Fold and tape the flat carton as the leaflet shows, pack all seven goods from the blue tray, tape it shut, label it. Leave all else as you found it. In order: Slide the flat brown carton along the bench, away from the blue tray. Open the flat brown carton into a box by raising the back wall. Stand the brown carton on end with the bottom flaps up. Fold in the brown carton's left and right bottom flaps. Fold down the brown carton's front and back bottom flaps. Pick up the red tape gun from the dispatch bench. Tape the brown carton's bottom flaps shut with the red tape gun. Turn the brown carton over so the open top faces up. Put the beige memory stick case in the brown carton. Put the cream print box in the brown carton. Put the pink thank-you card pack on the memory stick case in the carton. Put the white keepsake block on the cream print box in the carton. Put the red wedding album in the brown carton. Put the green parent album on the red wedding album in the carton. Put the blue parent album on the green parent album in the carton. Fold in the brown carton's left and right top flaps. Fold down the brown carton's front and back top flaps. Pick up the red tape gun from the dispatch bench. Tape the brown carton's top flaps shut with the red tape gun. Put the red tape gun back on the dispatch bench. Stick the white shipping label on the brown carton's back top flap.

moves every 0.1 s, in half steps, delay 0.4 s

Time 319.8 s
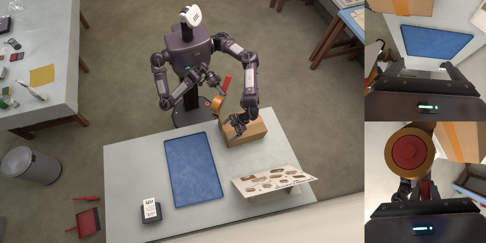C563 R536770429559537428540564566022e437803441 L536794376445582485526500403110e572735465

B509450528
B508453526
B507455525
B506458523
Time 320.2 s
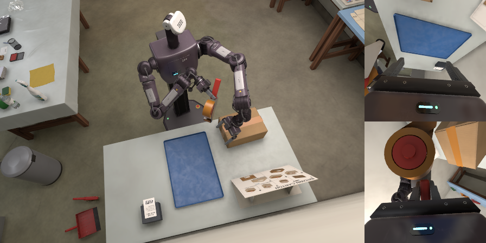C563 R522770424566537435533564569022e423803425 L528794371446582479536500407110e554735463

B506462521
B505466519
B505470517
B504474515
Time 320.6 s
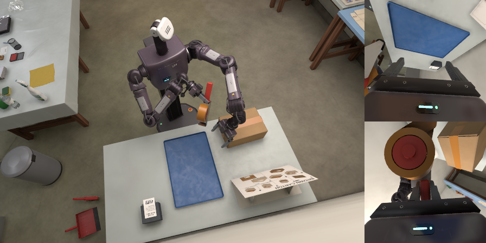C563 R511770418571537440527564572022e412803411 L521794366448582475543500410110e540735460

B504477513
B503480511
B502484508
B501489506
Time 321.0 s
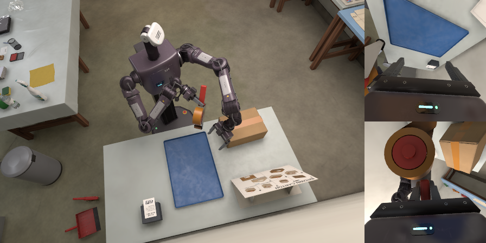C563 R503770413575537445522564573022e405803400 L517794362450582472549500413110e530735457

B501493504
hold
hold
hold
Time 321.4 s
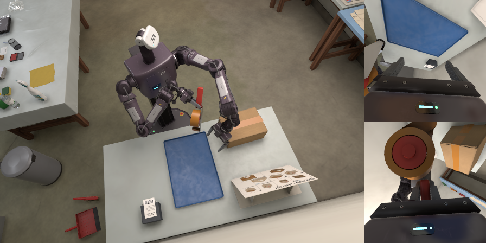C563 R499770410576537447520564574022e402803394 L514794359451582470552500414110e524735455

hold
hold
hold
R479534457485496511500 L508498525498510488500
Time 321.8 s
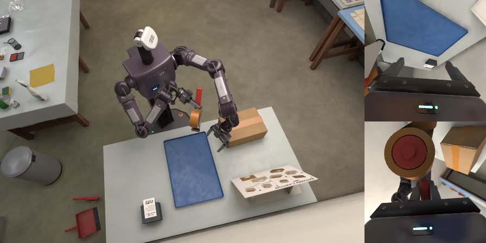C563 R498770410577537448519564574022e401803393 L514794359451582470552500415110e523735455

R461572412472494524500 L522498547494522477500
R449586395468492530500 L527498554493526473500
R446584398470492531500 L526498552495526472500
R446586402470490531500 L529496554495526472500
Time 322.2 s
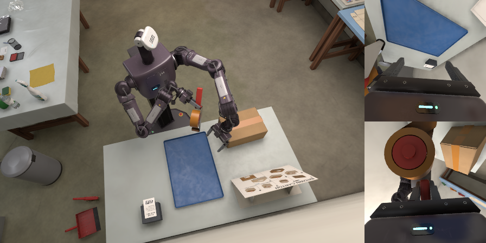C563 R499770410577537448519564574022e401803393 L514794359451582470552500415110e523735455

R444586405471490533500 L529496554495526472500
R437584409474490534500 L531498553495524472500
R430584414476488534500 L531498553493524473500
R421578417476486534500 L531496553493526473500
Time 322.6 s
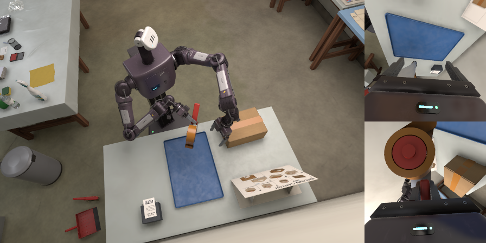C563 R490788389572541445500580560022e376806390 L520794369463589474535487407110e528730463

R413574420478486535500e420448506 L530496551495526472500
R405568425479486537500 L529496549495524474500
R398564429481484536500 L529496549495524474500
R391558434482484534500 L529496549495524472500e507484544
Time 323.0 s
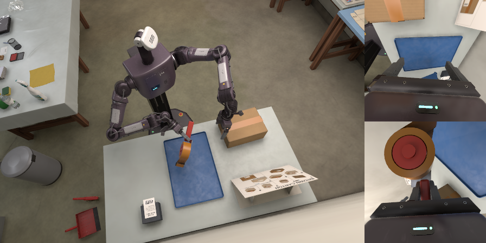C563 R476808368567548443473587542022e352794385 L528794381477594475512477403110e533725474

R384552440482484534500 L529496549495524474500
R380542446484484535500 L529494549493524475500
R375536450486482534500 L531494548493524475500
R371528455486482534500 L531494548493524475500
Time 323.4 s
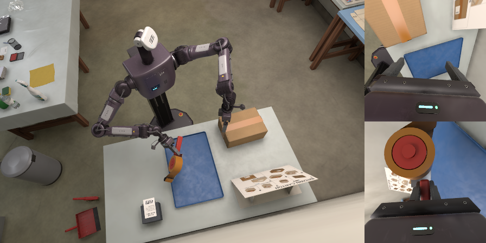C563 R456824350560557443446581524022e334781388 L535793391492596474488473404110e536722485

R366520459489482535500 L529496549495524474500
R363510464491482535500 L529494547495524472500
R365500470492482532500 L531494547493524473500
R363492475492482532500 L531494548493524475500e502520563
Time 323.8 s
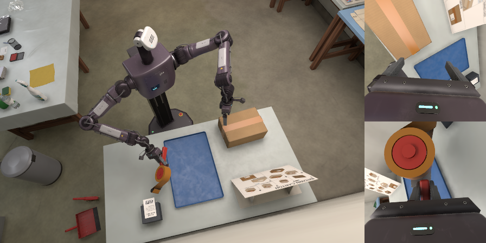C563 R429835337552566445424565507022e321767394 L541792401506595469465473410110e538721498

R363486481493482534500 L529494549495524474500e504534562
R362486486495480534500 L531494548495524472500e505550564
R364492491498480532500 L531494548495524472500e502560567
R368500497498480532500 L531492547493526475500
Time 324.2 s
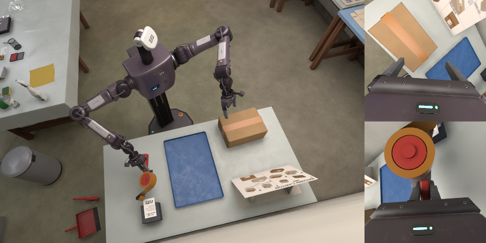C563 R399839329541575448410543491022e314751402 L548791411519591463444479420110e540724512

R375510498498480530500e499478515 L528494545493524475500
R401528502499484522500 L523496537495518479500
R435546501499490515500 L515496526497512486500
R468566500 L508498512500506494500
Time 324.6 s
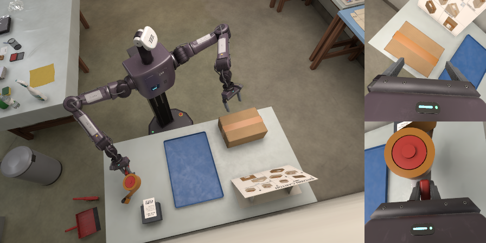C563 R368837325529583452405518475022e311737410 L555790422530584454426490433110e540735527

R492578501 L503500503
R501580502 L501500502
R501568502
R499548504
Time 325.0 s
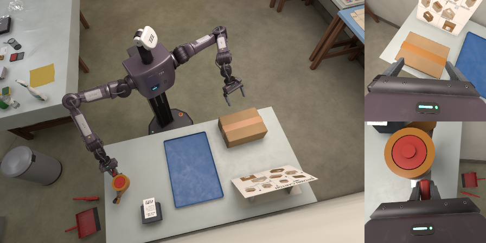C563 R346844325519587455407501463022e311735411 L560789429535577446417499445110e538748539

R501530504500498500522
R501512504
hold
hold
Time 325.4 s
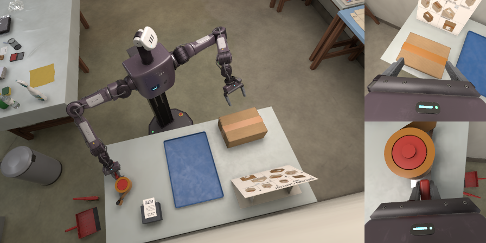C563 R345862325518588456407500463022e312746405 L560789429535577447416500446110e537749539

hold
hold
hold
hold
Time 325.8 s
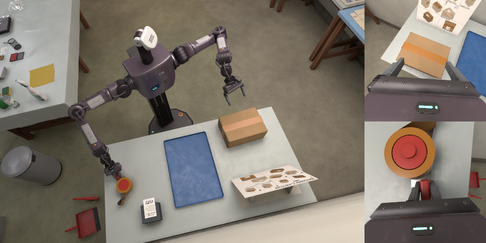C563 R345866325518588455408500462033e313749403 L560789429535577446416500445110e537749539

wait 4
L503500501
L502500499
hold
hold
hold
R492462520
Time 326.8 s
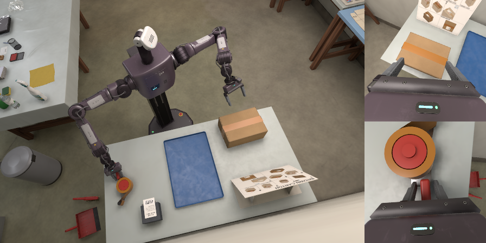C563 R345866325519588456408500462044e313749403 L560789429535577446416500445110e537749539

R487426536
R488400540
R494388538
R495378534
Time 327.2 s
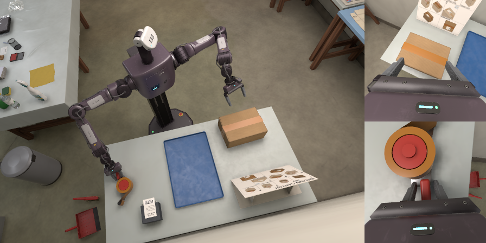C563 R345866325519588456408501462044e313749403 L560789429535577446416500445110e538748539

R496374533e506418574
R496372533500500500500
R495370534
R495370534
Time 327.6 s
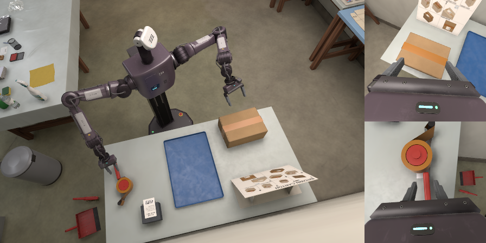C563 R343843334518588456408500462044e312730413 L560789429535577446416500445110e538748539

R498374530e509472588
R504382524501502496500e486512583
R511396515498508488500e473538564
R529424492496518476500e463562527 L498498501
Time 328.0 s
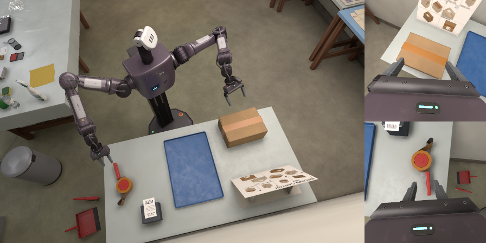C563 R341815341518588455407500462044e315712431 L560789429535577446416500445110e538748539

R550452466495526466497e463566490
R567472450494532458500e469558470
R574480443493536454500
R574482445490536453500
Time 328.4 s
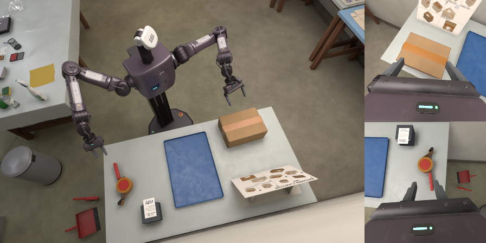C563 R344790345521586453406505467044e314712449 L561789429535577446416500445110e538748539

R573482448490536453500
R573480448490538453500
R570480446491538455496
R570480444491538455500
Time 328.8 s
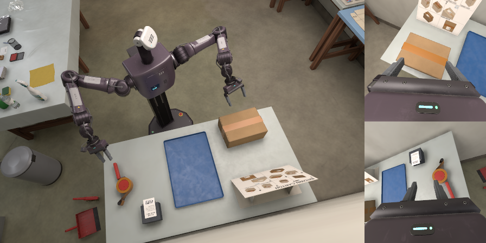C563 R358785333534574442407535490041e307725445 L561789429535577447416500445110e538748538

R570480444490538453500
R569480447492536452500
R567482448492536452497
R564482446490538453500
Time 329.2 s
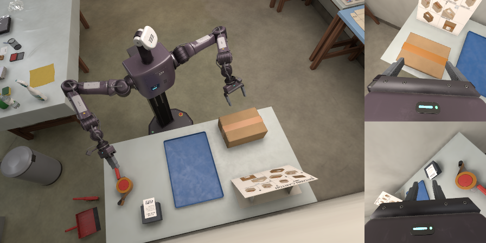C563 R375781321539557427425565511037e304735435 L561789429535577446416500445110e538748539

R563484449491538455500
R555500456493532460500
R545522464493526468500
R528554478495518479500
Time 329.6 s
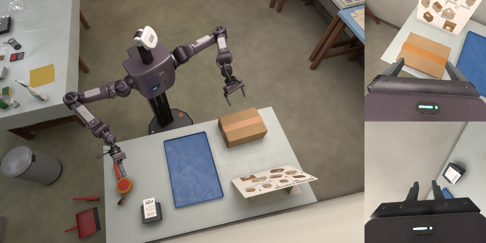C563 R390777308533538414459588523034e306743418 L561789429535577446416500445110e538748539

R513584489498510488500
R503604497498504494500
R498616501
R497620503
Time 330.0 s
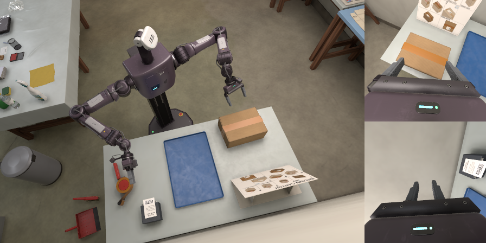C563 R402780298522526406491597524034e314753401 L561789429535577446416500445110e538748539

R499610503
R499566503
R499518503
hold
